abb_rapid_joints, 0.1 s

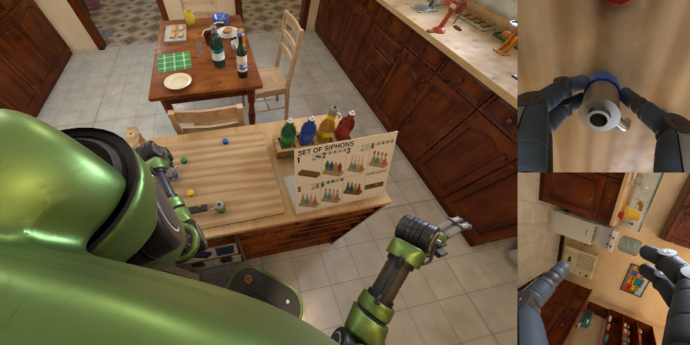R joints 9 -6 121 -34 -92 20, 514 -436 200, 64 -73 -24, 42 7 90, 80, tips 0 -49 146, 12 48 147, -12 48 147. L joints 58 6 99 13 -71 158, 350 612 41, -5 -3 -100, 80 59 -6, 33, tips 0 25 144, 12 -24 146, -12 -25 146. Torso joints 693. Base. Camera 94 32 835, 47 24 -85, 45 -89 0
T_ROB_R: MoveAbsJ [8.6,-6.4,121.3,-34.2,-92.3,19.6], vmax, fine, tool0;
T_ROB_R: g_MoveTo 79.6;
T_ROB_R: Set_thumb [0.0,-48.7,145.8];
T_ROB_R: Set_index [11.5,48.0,147.0];
T_ROB_R: Set_middle [-11.5,48.0,146.9];
T_ROB_L: MoveAbsJ [58.0,6.4,98.7,13.4,-70.8,157.8], vmax, fine, tool0;
T_ROB_L: g_MoveTo 33.0;
T_ROB_L: Set_thumb [0.0,25.5,144.4];
T_ROB_L: Set_index [11.5,-24.2,146.4];
T_ROB_L: Set_middle [-11.5,-25.1,146.5];
Set_torso [693.2];
Set_base [0.0,0.0,0.0];

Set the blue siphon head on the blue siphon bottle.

T_ROB_R: MoveAbsJ [8.7,-6.4,121.3,-34.2,-92.3,19.6], vmax, fine, tool0;
T_ROB_R: g_MoveTo 79.7;
T_ROB_R: Set_thumb [0.0,-48.1,145.7];
T_ROB_R: Set_index [11.5,48.9,146.8];
T_ROB_R: Set_middle [-11.5,48.9,146.8];
T_ROB_L: MoveAbsJ [54.3,7.0,105.6,13.0,-78.2,159.4], vmax, fine, tool0;
T_ROB_L: g_MoveTo 18.1;
T_ROB_L: Set_thumb [0.0,10.0,139.4];
T_ROB_L: Set_index [11.5,-10.6,142.4];
T_ROB_L: Set_middle [-11.5,-11.6,142.9];
Set_base [0.0,-0.1,0.0];
